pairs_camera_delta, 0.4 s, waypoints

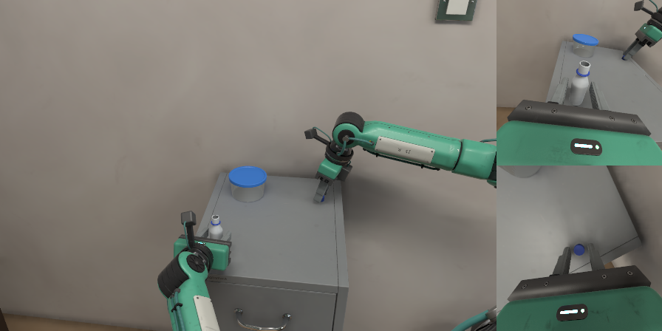R 198 76 1211, -22 78 58, 49 -43 76, 34. L -72 158 1018, 23 -22 95, 97 11 -21, 43. Camera 673, 0 -88 -48

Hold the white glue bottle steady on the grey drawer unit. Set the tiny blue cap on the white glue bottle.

R: position x=+1 y=+5 z=+2 rotation rx=+0.0 ry=-0.1 rz=+0.0 | L: position x=+2 y=-2 z=+9 rotation rx=+0.0 ry=-0.2 rz=+0.0
